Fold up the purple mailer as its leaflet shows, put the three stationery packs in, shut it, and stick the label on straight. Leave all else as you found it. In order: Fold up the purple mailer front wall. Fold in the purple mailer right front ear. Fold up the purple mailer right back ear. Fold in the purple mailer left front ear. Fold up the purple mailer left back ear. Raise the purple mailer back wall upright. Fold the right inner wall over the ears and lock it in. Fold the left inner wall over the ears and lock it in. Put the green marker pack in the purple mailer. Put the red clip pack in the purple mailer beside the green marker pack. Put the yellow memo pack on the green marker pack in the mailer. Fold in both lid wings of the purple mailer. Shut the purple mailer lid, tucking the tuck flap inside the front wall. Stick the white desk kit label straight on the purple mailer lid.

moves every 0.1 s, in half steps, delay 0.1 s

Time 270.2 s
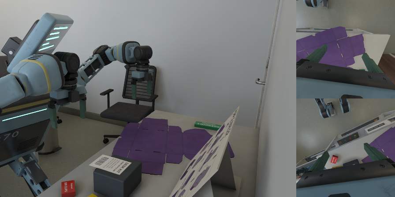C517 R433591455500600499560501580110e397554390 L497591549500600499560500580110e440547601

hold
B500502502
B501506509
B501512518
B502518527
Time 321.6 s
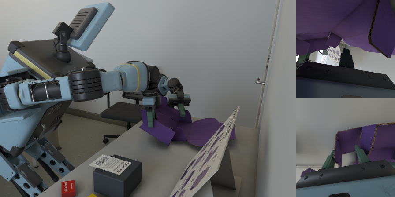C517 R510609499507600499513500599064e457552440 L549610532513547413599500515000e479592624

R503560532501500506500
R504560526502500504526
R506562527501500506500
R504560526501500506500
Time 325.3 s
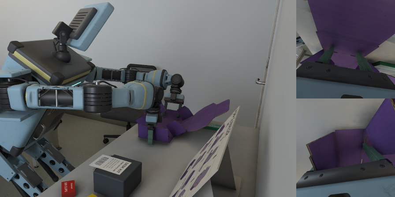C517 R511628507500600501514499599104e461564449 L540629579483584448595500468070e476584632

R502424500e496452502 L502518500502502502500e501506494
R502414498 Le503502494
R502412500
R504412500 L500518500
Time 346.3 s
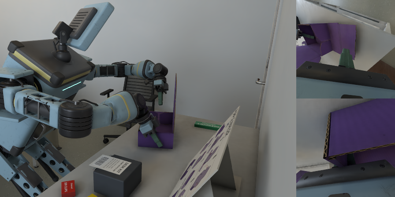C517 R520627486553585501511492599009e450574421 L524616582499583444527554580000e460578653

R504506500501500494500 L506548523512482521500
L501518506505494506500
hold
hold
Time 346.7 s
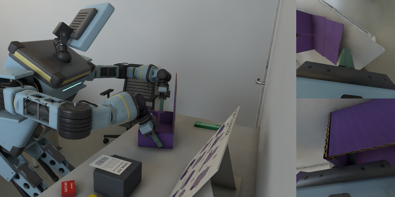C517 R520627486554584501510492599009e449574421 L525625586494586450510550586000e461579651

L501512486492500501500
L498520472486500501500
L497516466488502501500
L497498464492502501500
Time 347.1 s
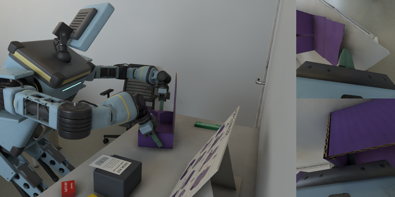C517 R520627486554584501510492599009e449574421 L525627582493583445510556583000e462582651

R502506500496500496500 L497472468
R502506504494500495500 L495452465498500500520
R503506508496500496500 L495450465492500501500
R503508506496500496500 L496458472486500503538
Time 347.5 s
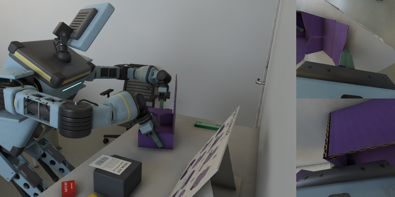C517 R520627485553585498511496599010e450573422 L524620576493581442510558581008e463580649

R503508506494500495500 L498472474482502502500
R501506506492500495500 L496486472480502502529
L497494468478500502500
L495498463478500502526
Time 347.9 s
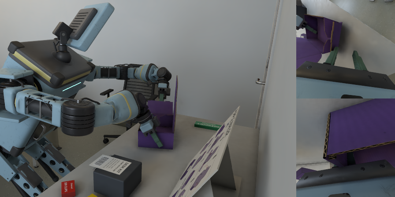C517 R520627485553585494511501599009e451572424 L524615570491572431509569572059e463582649

L496500455480500502500e503510494
R502508504500500496500 L496504455484500503500
L496504472490500501500
L499504490
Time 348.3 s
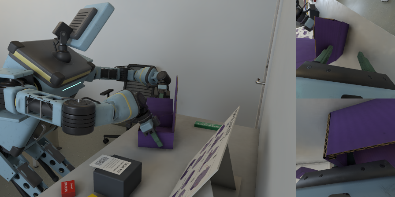C517 R520627486553585494510501599009e451572424 L523615561490562422508579561079e464584648

hold
hold
L497494466492498501508
L494488433488498503495
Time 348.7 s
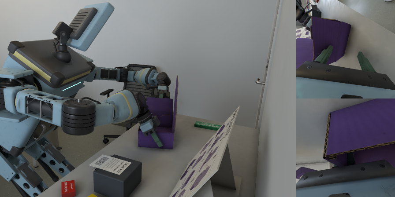C517 R520627486553585494511501599009e451572424 L523615560491561421507579560079e465585647

L493492423496498502500
L494498429508498499473
L493504441520500498500
L496512455530500497484e535472461
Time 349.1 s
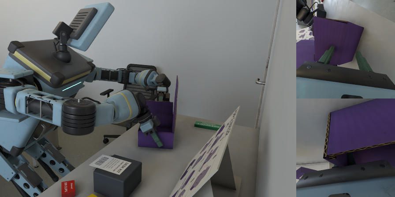C517 R520627486553585494510500599009e451572424 L521613545492560421506580560053e471585640

L498512472537494489500e526460474
L503508488540488479500
L508508497540486475497
L510510497540486473500
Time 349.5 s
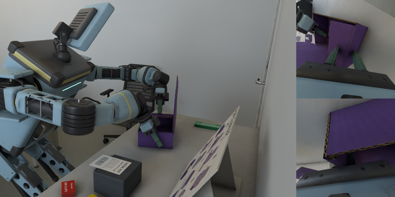C517 R520627486553585494511501599009e452572424 L521614540500577437509563577044e474579636

L512510495540488473500
L514512495540488473500
L516514495539490471500
L516518497537492467496e522474454
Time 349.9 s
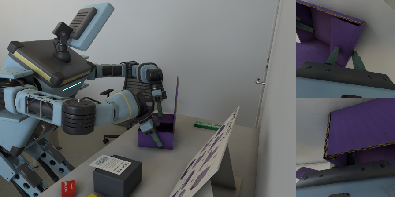C517 R520627485553585493512501599009e452572424 L523615539524591466511532594042e480570627

L518522500537494467500e520478454
L520528502535496467497e518488455
L522540506529496470500
L521546508520498476496
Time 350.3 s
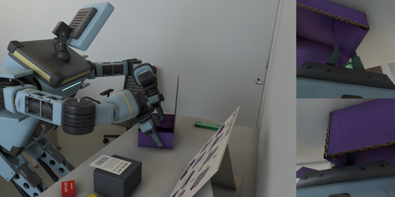C517 R520627485553585493512501599010e452572424 L526619539547588492511503599036e484567618

L515534509515500485500
L508520505512500495490
L503510506504500498490
L501508506498500500490
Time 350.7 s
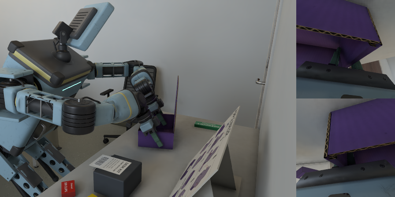C517 R520627485553585493512501599009e452572424 L528624540555584499511494599028e485569617

L501508508494498501490
L501508506492498503490
L501508506498496502490
L502508504502498502491
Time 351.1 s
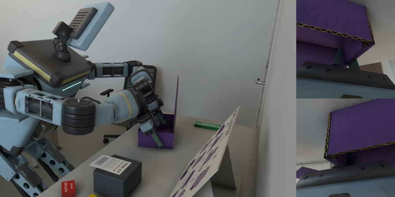C517 R520627485553585493512501599009e452572424 L528623541554583492512502599016e483570621

hold
hold
hold
L502518502
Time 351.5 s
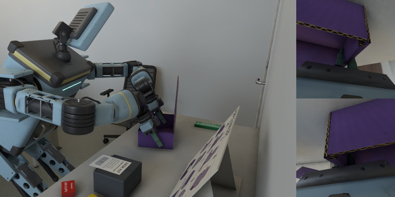C517 R520627485553585493512501599009e452572424 L528623541554584493512501599010e483570621

L502528504
L501540506
L501548506
L504546504
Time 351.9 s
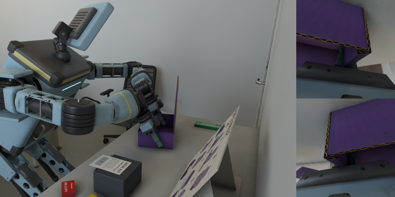C517 R520627485553585493511501599009e452572424 L528627542555583493512501599010e483572621

L504548504e503514492
L504548504e503512494
Le500520498
hold
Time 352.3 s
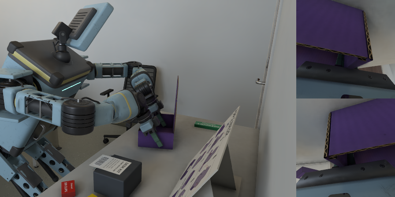C517 R520627485553585493512501599009e452572424 L528627542553585493512501599010e483571621

hold
R504506502 L504522502
R504502498 L502504498
R497502484 L498498482
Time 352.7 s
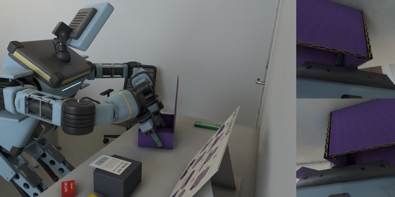C517 R520627485553585493511501599009e451572424 L528627542552585494512500599010e483571620

R489502467 L491498465
R483502460 L485498459e511500467
R483504460 L485500461e511496463
R483504462 L485500461
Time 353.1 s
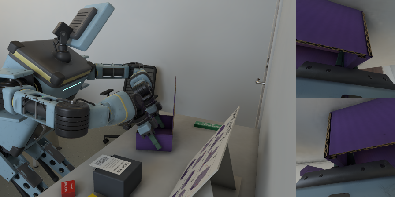C517 R518626477554584493511501599009e447572417 L525627534553585494511500599009e486571613

R483504464 L485500463
R490504477 L492500475
R495504492
hold
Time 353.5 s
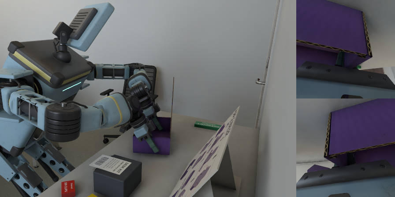C517 R515626472554584493511501599009e443572412 L522627528553584493511500599009e487571609

hold
hold
R500500500500500500500
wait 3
R500500500500500500525 L502502502500498498525
hold
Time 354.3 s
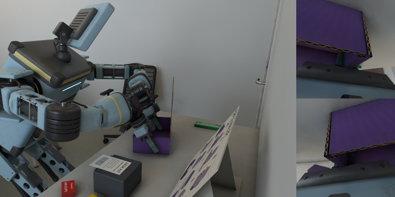C517 R515626472554584493511501599012e443572412 L522627528553584493512501599009e487571609

R500502500
hold
R498498500 L498500500
R478468504502498502500 L478468502
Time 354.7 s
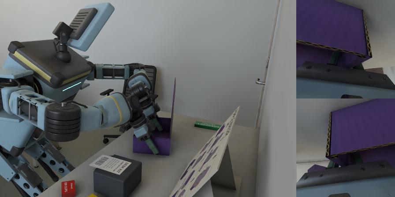C517 R515626472554584493511501599034e443572412 L523627529554584494511501599034e487571609

R451430508 L451428504
R436410502500500504500 L443406513500502500500e494450518
R433412490499500506503e472450476 L450414526502502502507e490450525
R441426461501500508500 L473440552502504504500e481468555
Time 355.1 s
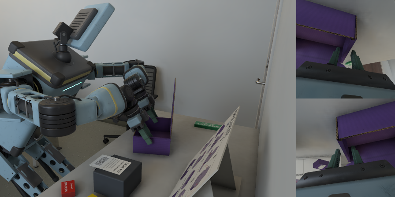C517 R504612473552585494511500599034e438563408 L513612531554584493512501599037e486563613

R452440430501500506506 L501462580502506504507e469484584
R454458406499500506500 L517484602501508506500e455496605
R458456400499500506500 L529486605501510508509
R470476431 L549498588503510510500
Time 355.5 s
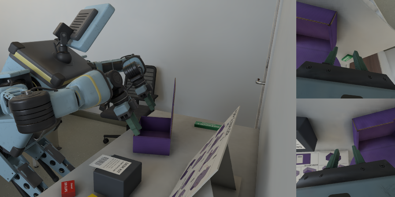C517 R494599457549587495510500599040e421559395 L514604549551586491516500599055e476561633

R490492473 L573500566503510510511
R502500496 L597502544503512510500
L608504529503512510503
L610508507501512508500e528500458
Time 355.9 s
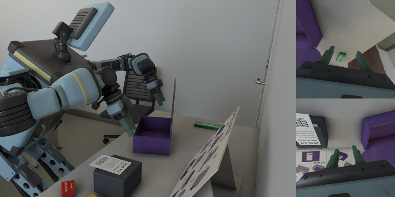C517 R491597451547588495510500599040e418559394 L531604562543590489525500597072e474563637

L609514489501512506500e535498441
L607518473501510506500
L604520461501508506500
L590522458502508504500
